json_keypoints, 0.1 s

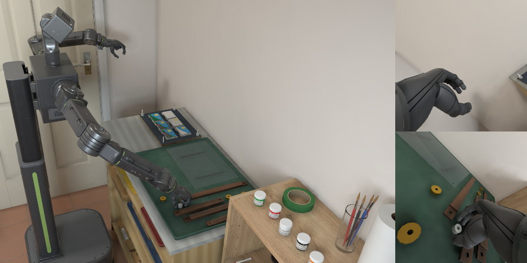R 413 -596 859, 0 0 -100, 100 1 0, 28, tips 12 19 104, 20 60 106, 5 60 105, -9 34 56, -18 33 51. L 462 388 1157, 42 4 -91, -90 -8 -42, 28, tips 13 -19 104, 20 -59 105, 5 -60 106, -8 -34 56, -18 -33 50. Base. Camera -138 -1743 2000, 40 75 -52, 90 -44 6
{"right": {"points": [412.7, -595.9, 979.3, 388.6, -596.1, 859.3, 436.8, -595.8, 859.3], "thumb": [12.4, 18.9, 104.1], "index": [19.7, 59.9, 105.6], "middle": [5.0, 59.6, 105.2], "ring": [-8.6, 33.8, 55.6], "little": [-18.2, 33.1, 50.5]}, "left": {"points": [411.8, 383.5, 1265.8, 440.0, 386.1, 1146.7, 483.8, 389.9, 1167.0], "thumb": [12.7, -18.7, 104.1], "index": [20.3, -59.5, 105.3], "middle": [5.1, -60.0, 105.6], "ring": [-8.1, -33.8, 55.5], "little": [-17.7, -32.9, 49.8]}, "base": [0.0, 0.0, 0.000]}

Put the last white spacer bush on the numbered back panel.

{"right": {"points": [412.4, -595.8, 977.2, 388.4, -596.1, 857.2, 436.6, -595.8, 857.2], "thumb": [12.5, 18.7, 104.1], "index": [19.8, 59.3, 105.8], "middle": [5.8, 60.2, 104.8], "ring": [-8.6, 33.9, 55.9], "little": [-18.0, 33.1, 50.6]}, "left": {"points": [411.7, 383.7, 1265.9, 439.9, 386.3, 1146.8, 483.8, 390.1, 1167.1], "thumb": [12.7, -18.5, 104.1], "index": [20.2, -59.1, 105.2], "middle": [5.1, -60.0, 105.5], "ring": [-8.1, -33.4, 55.0], "little": [-17.5, -32.9, 49.8]}}
